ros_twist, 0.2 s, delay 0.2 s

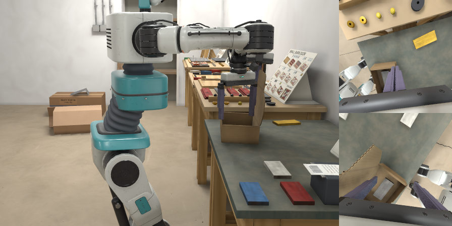R 411 -95 898, 1 0 -100, -99 -12 -1, 128. L 599 109 958, -11 -12 -99, 93 -36 -6, 2. Base. Camera -199 -1328 1225, 26 94 -23, 96 -26 0

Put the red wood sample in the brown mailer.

right_twist: {linear: {x: -0.053, y: -0.170, z: -0.004}, angular: {x: -0.02, y: -0.02, z: 0.74}}
right_gripper: {position: 0.128}
left_twist: {linear: {x: 0.000, y: 0.000, z: 0.000}, angular: {x: 0.00, y: 0.00, z: 0.00}}
left_gripper: {position: 0.000}
cmd_vel: {linear: {x: 0.000, y: 0.000}, angular: {z: 0.00}}
